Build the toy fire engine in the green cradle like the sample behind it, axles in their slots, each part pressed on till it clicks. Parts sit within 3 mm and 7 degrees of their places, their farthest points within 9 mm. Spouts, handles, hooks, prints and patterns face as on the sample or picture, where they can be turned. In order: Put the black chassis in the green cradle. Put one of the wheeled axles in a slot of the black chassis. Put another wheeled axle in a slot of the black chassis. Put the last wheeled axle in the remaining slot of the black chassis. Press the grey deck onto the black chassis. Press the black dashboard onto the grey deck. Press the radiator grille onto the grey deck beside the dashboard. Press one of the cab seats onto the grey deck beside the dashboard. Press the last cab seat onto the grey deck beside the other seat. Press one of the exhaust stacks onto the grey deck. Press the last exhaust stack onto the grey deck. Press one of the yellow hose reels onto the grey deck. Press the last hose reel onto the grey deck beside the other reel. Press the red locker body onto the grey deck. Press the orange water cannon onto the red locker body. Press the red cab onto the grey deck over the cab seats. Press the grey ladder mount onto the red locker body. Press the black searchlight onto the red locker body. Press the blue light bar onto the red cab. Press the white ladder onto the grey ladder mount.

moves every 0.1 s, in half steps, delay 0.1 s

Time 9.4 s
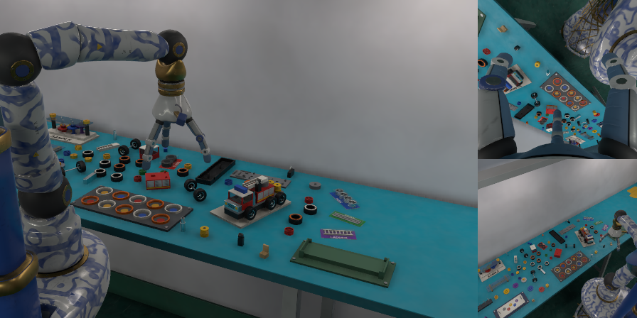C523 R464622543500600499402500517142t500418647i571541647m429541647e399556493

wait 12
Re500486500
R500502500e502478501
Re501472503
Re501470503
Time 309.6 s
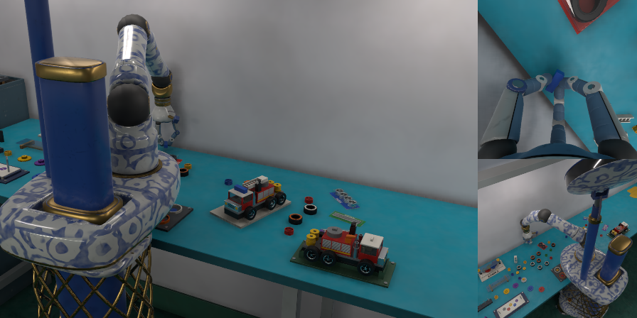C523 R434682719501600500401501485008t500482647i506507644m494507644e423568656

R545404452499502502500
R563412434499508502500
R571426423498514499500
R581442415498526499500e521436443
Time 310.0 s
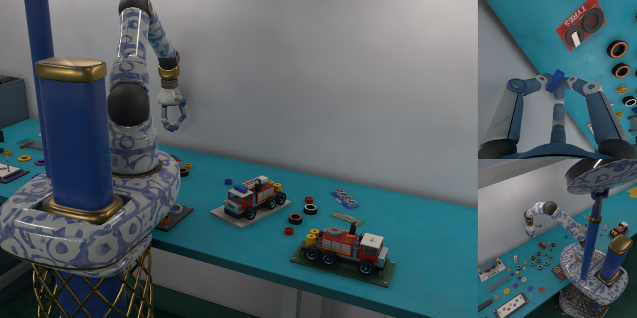C523 R443663710500600500401500488008t500482647i506507644m494507644e428550646

R585458410498540499500e519448446
R587476407498554499500e521460455
R589490403497562498500e522470462
R590496402497568498500e522476469
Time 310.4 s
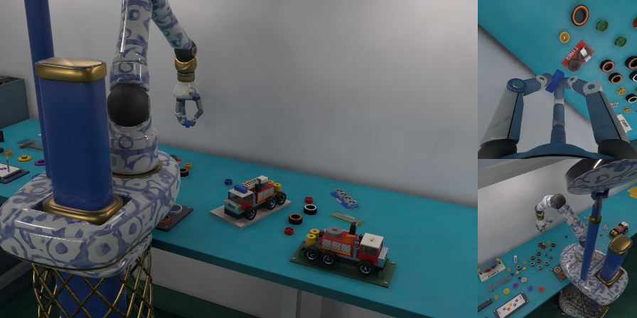C523 R460654691501600500401501515008t500482647i506507644m494507644e433539634

R589500403498570499500e522482473
R587500402498572499500
R587500402498572499500
R587500400496572500500
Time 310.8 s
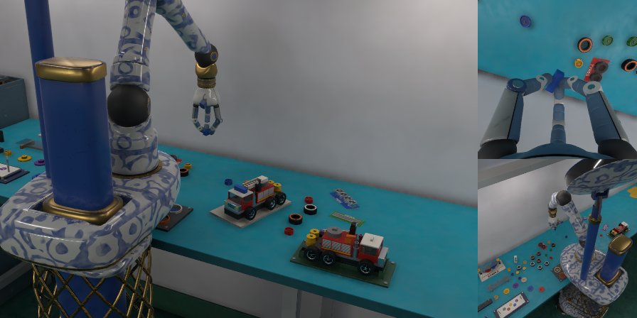C523 R479653671501600499420502561008t500482647i506507644m494507644e438534628

R587500400496570500500
R586500401498570499500e532502495
R587500400498570499500
R585502399497570498500
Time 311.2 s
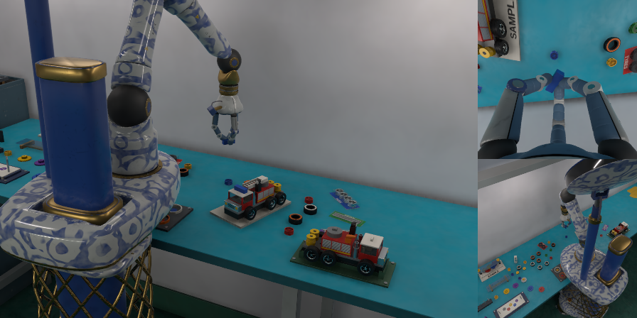C523 R497653650500600498461502592008t500482647i506507644m494507644e445533624

R584500400497570498500
R584500400498570499500
R582500399497570501500e558524507
R581500399497570501500e561530509
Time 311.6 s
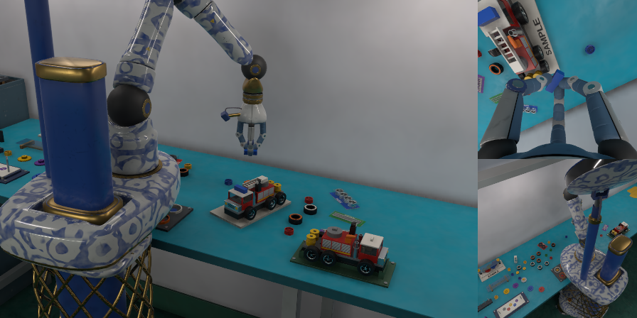C523 R514653629499600496512504599008t500482647i506507644m494507644e455535624

R581498399497570501500
R581498397498570499500
R580500396498570499500
R580500396498570499500
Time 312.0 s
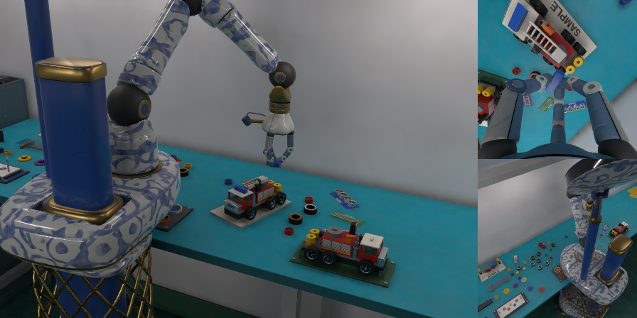C523 R531653607496600496559505580008t500482647i506507644m494507644e470542624

R580500396497570501500e582552477
R579498393497570501500e583558471
R576498394500570500500e581558459
R575498393500570500500
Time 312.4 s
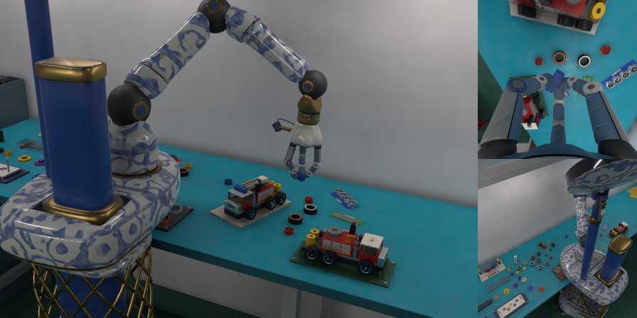C523 R548653585494600497591507540008t500482647i506507644m494507644e487553619

R576500391500570500500
R576500391498566499500
R576498391498562499500
R574498390498552499500
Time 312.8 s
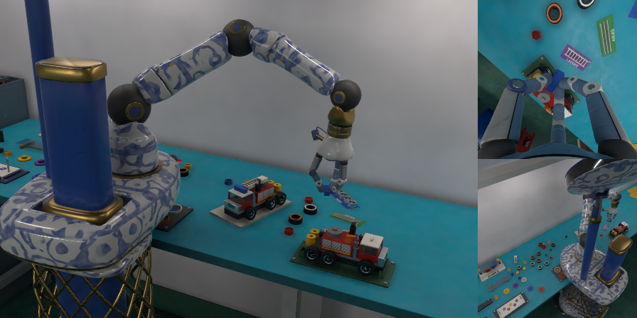C523 R564653563492600500599508491008t500482647i506507644m494507644e503565604

R573498392501542498500
R569504399501528498500
R559510412499516497500
R540520438
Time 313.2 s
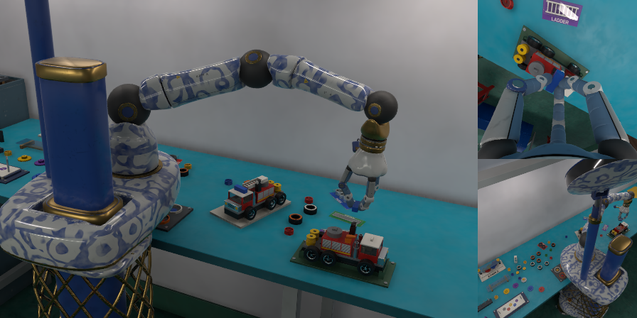C523 R579653541492600502591509460008t500482647i506507644m494507644e514581578

R526526462
R520528477e489574411
R511528485e488554440
R503524495501500498500e496522482
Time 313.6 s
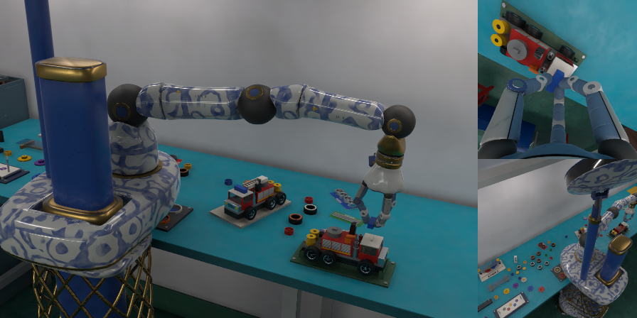C523 R585658531493600502590508458008t500482647i506507644m494507644e513597556

R503512502
R502504501
hold
hold
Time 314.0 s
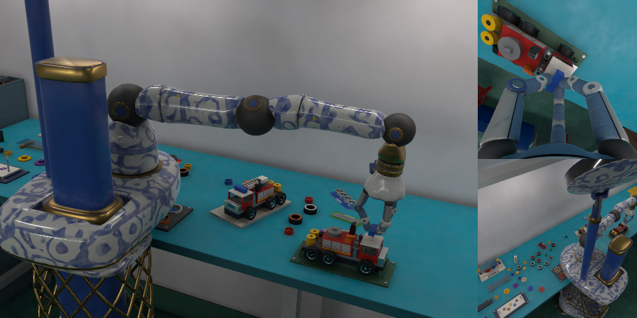C523 R585662530493600503590507458008t500482647i506507644m494507644e513600554

hold
hold
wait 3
R502506501498500499500e505488524
R500512500e509480542
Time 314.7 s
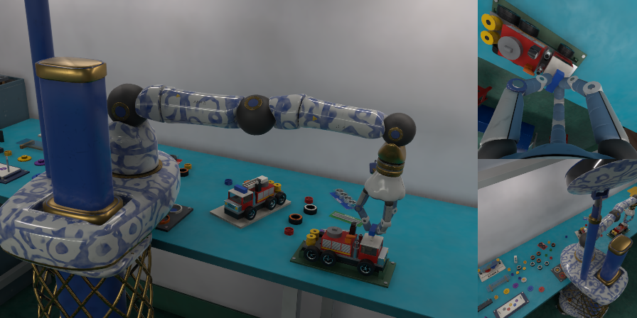C523 R586662530493600503590507458008t500482647i506507644m494507644e513600554

R499514502498502499500e507486536
R500514500e503494520
R500514500499500497500e501502510
R502510501
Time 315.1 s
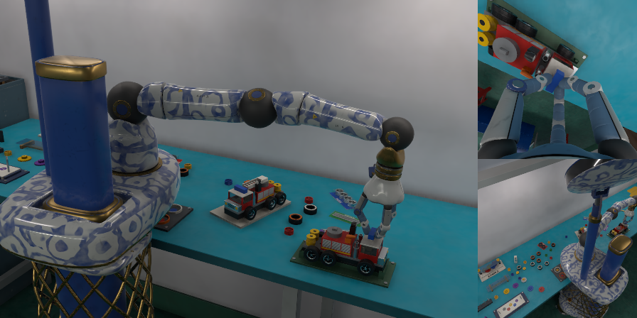C523 R585665530494600502590506457008t500482647i506507644m494507644e514597560

R502512501
R500508500
hold
hold
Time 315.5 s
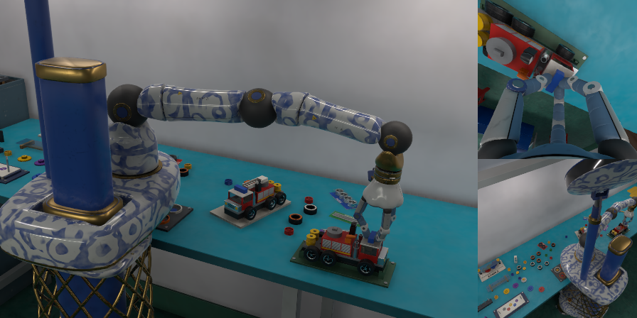C523 R586667530495600501590505457008t500482647i506507644m494507644e514598562

Rt500514493m510491493
R500502500t500509495i497494497m504494496
R500500500t500501498i506500501m494500500
Rt500495500i513504503m486504503
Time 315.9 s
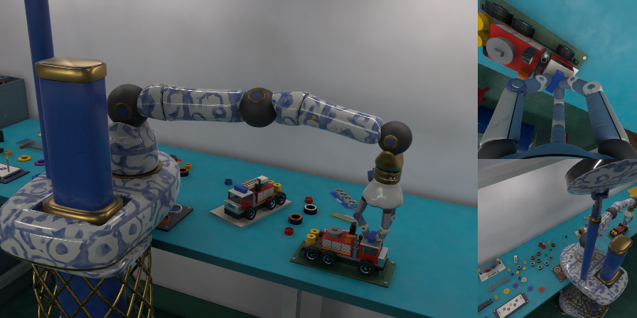C523 R586667530495600501590505457009t500482647i506507644m494507644e514597562

Rt500494500i515505503m485505503
Ri514505503m486505503
Ri507503501m493503501
hold
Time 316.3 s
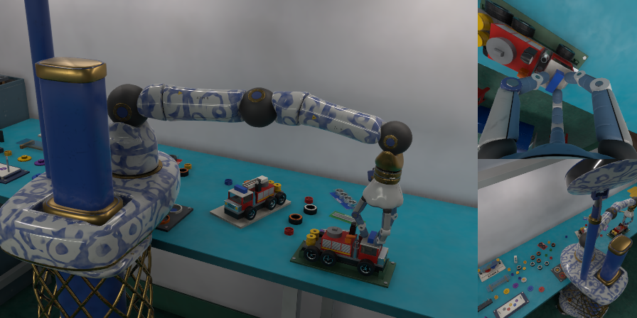C523 R585667530495600501590505457030t500476646i520511646m480511646e514597562

hold
Rt500501500
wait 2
R500492500
R500486500
R500480500i499500500m501500500
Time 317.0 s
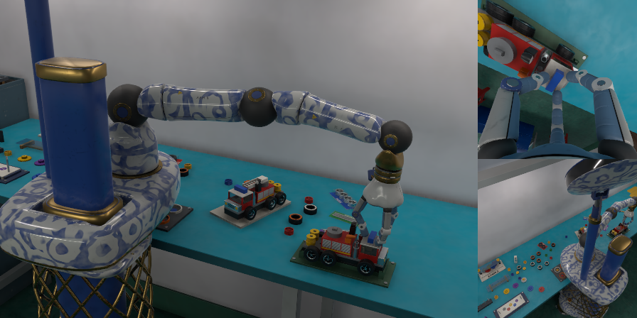C523 R586666530495600501590505457033t500477646i522512647m478512647e514597562

R499480502t500502500i498499500m503499500
R499486502t500504500i496498500m505498500
Rt500504500i496498500m505497500
R497498501498500499500t500505500i496497500m505497500
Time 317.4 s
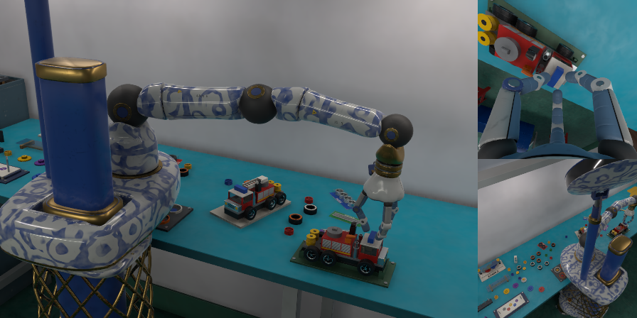C523 R585663530495600501590505457028t500479646i520511647m481511647e514595562

R497498501499500497500t500504500i496497500m505497500
R496498502499500497500t500504500i496497500m505497500
R496500502498500496500t500504500i495498500m505497500
R496500502498500496500t500504500i495498500m505497500
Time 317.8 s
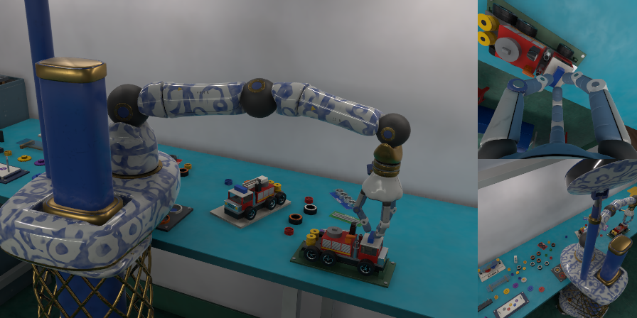C523 R585662530497600501590503457016t500484646i515508647m486508647e515592566

R496500502t500504500i495498500m505497500
R497500501499500497500t500504500i495497500m505497500
Rt500504500i495497499m505497499
R499502502t500505500i495497499m505497499
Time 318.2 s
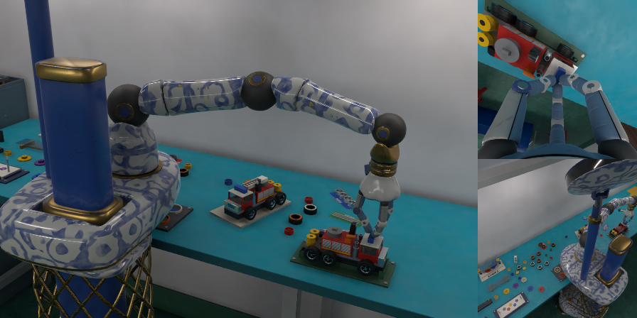C523 R584663530499600500590501457005t500489646i510506647m492505647e515589570

R498508499t500505500i495497500
R500514500t500505500m503498500
R499520502t500502499i497499499m503498499
R500530500t500505498i495497497m507496497
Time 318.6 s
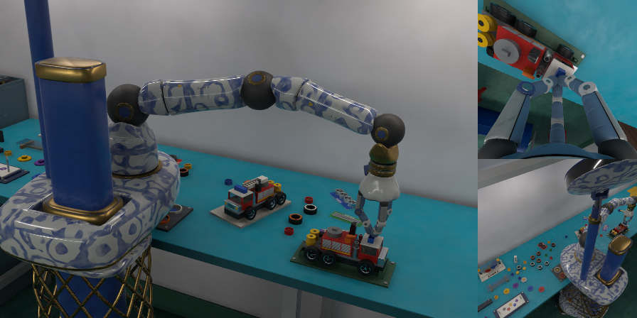C523 R584663531500600499590500457000t500492648i507504647m494504647e515589571

R500536500t500505497i494497497
hold
R498534503t500508496i492496496m509496496
Rt500512494i486493492m515492492
Rt500515492i482491489m518490489
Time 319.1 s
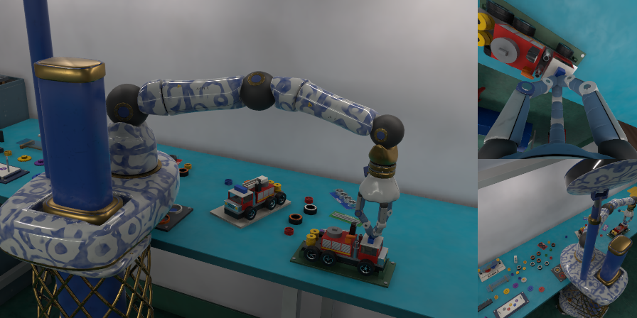C523 R584664530500600499590499457000t500492647i506503646m495503646e515590571

R498530503i483491490
R498518503t500511494i488494493m513493493
R497502505t500502498i497499498m503499498
R493478517t500496499i503502500m496503500
R483454534t500497500i502502501m497502501
R464452564t500493500i506504500m493504500
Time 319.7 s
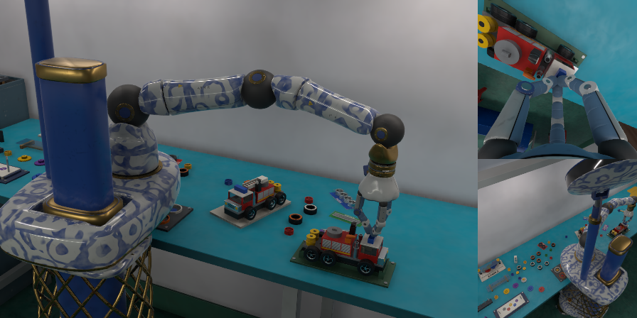C523 R584662532499600499590501457000t500491647i507504646m494504646e515588573

R448472592500498500500t500489500i510506500m489506500e475428617
R440490611500492500500t500485500i514508500m486508500e464436624
R433496614499488502500e456442615
R430500612501482503500e447448601
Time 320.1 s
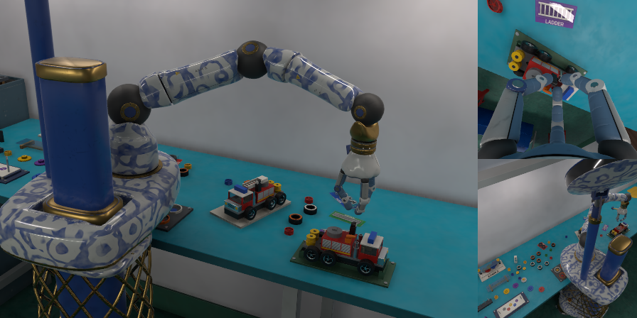C523 R574656549500600499591499459021t500480646i516509646m484509646e510573594

R430500612501478503500
R429500609501472503500
R427500608499468502500
R425500607499466502500e428456567
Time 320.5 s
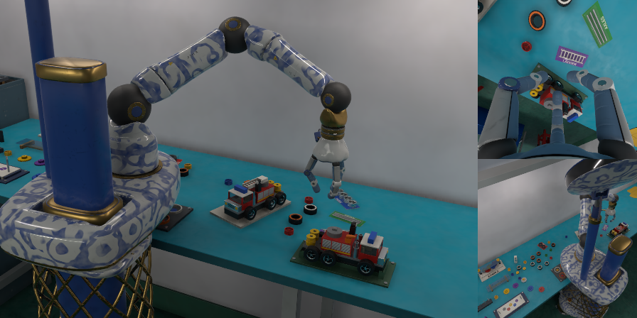C523 R560655572500600499597500474036t500474647i523513646m478513647e497561614

R423500608501466503500e424460561
R423500608501464503500e421462550
R420500604501464503500e417462540
R419500603502464501500e416464535
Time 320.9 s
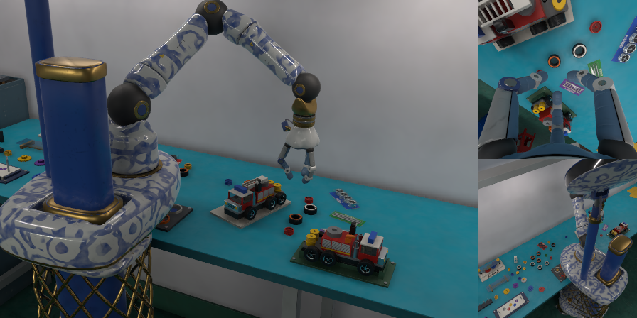C523 R544655594500600499600500499036t500474647i523513646m477513647e481552626

R418500601500466500500
R416500600499466502500
R416500600501466503500
R415500597501464503500
